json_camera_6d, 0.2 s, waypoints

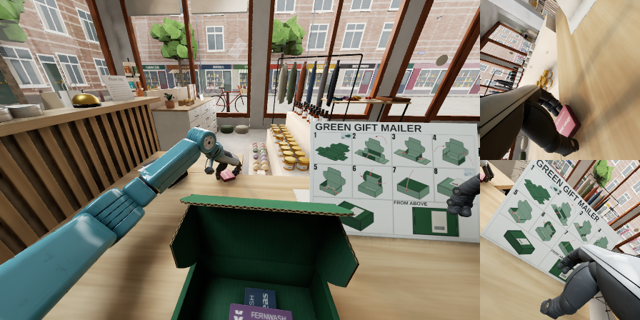R 400 109 265, 0 90 44, 29 -42 86, 67, tips 15 5 124, 21 88 125, 4 87 125. L -51 61 659, -17 68 71, -89 20 -41, 57, tips 15 -8 125, 21 -80 126, 4 -80 126. Base. Head 17 26. Camera 1185, 0 -90 -44
{"right": {"position": [0.400, 0.109, 0.265], "rotation": [-0.958, -0.129, 0.254, 0.285, -0.423, 0.860], "gripper": 0.067, "thumb": [0.015, 0.005, 0.124], "index": [0.021, 0.088, 0.125], "middle": [0.004, 0.087, 0.125]}, "left": {"position": [-0.051, 0.061, 0.659], "rotation": [0.427, 0.701, -0.571, -0.888, 0.204, -0.413], "gripper": 0.057, "thumb": [0.015, -0.008, 0.125], "index": [0.021, -0.080, 0.126], "middle": [0.004, -0.080, 0.126]}, "base": [0.000, 0.000, 0.000], "head": [0.297, 0.460]}

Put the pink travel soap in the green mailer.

{"right": {"position": [0.400, 0.109, 0.265], "rotation": [-0.958, -0.129, 0.254, 0.285, -0.423, 0.860], "gripper": 0.067, "thumb": [0.015, 0.006, 0.124], "index": [0.021, 0.088, 0.126], "middle": [0.004, 0.088, 0.125]}, "left": {"position": [-0.051, 0.061, 0.659], "rotation": [0.427, 0.701, -0.571, -0.888, 0.204, -0.413], "gripper": 0.049, "thumb": [0.015, -0.011, 0.125], "index": [0.021, -0.075, 0.126], "middle": [0.004, -0.074, 0.126]}, "base": [0.000, 0.000, 0.000], "head": [0.298, 0.458]}
